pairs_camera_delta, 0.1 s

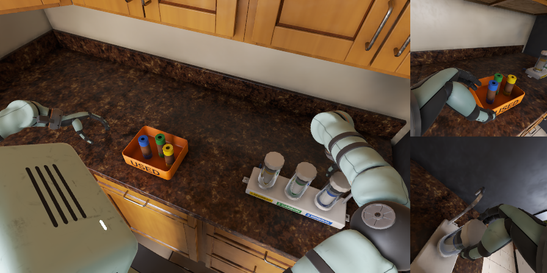R 388 126 680, -1 64 77, 82 44 -36, 59, tips 12 2 105, 18 74 105, 3 74 106. L -349 -9 789, 65 71 27, -50 67 -56, 56, tips 13 -5 104, 18 -74 105, 3 -73 105. Base. Camera 777, 1 -64 -77

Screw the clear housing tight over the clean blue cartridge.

R: position x=+0 y=+1 z=-1 rotation rx=+0.2 ry=-17.7 rz=-21.1 grip=+5 thumb thumb_x=+0 thumb_y=-2 thumb_z=+0 index index_x=+0 index_y=+4 index_z=+0 middle middle_x=+0 middle_y=+3 middle_z=+0 | L: position x=+0 y=+0 z=-1 rotation rx=+0.1 ry=+0.0 rz=+0.0 thumb thumb_x=+0 thumb_y=+1 thumb_z=+0 index index_x=+0 index_y=+0 index_z=+0 middle middle_x=+0 middle_y=+0 middle_z=+0 | base forward=+0 left=+0 turn_left=+0.0
